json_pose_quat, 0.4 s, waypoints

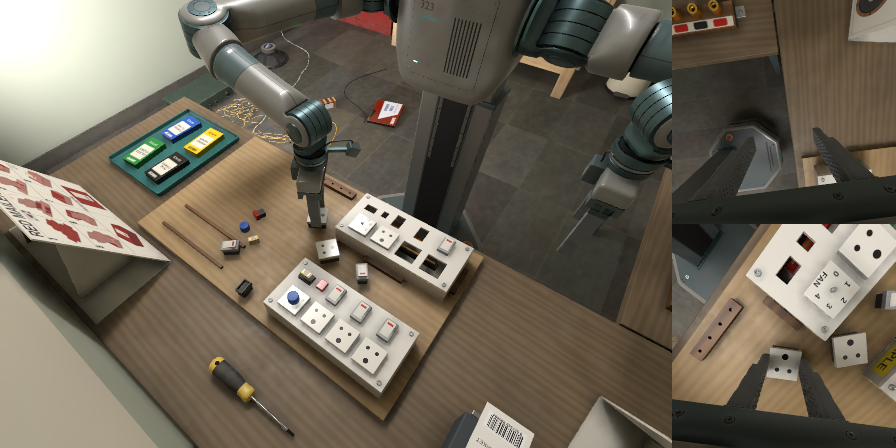R 537 -70 49, 0 0 -100, 86 51 0, 47. L 363 417 167, 0 0 -100, 100 0 0, 90. Base. Camera 950 320 727, -48 -39 -79, -60 80 -3
{"right": {"position": [0.537, -0.070, 0.049], "rotation": [0.000, 0.496, 0.868, 0.002], "gripper": 0.047}, "left": {"position": [0.363, 0.417, 0.167], "rotation": [0.000, -0.707, -0.708, 0.000], "gripper": 0.090}, "base": [0.000, 0.000, 0.000]}

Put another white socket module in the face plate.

{"right": {"position": [0.537, -0.070, 0.065], "gripper": 0.037}}
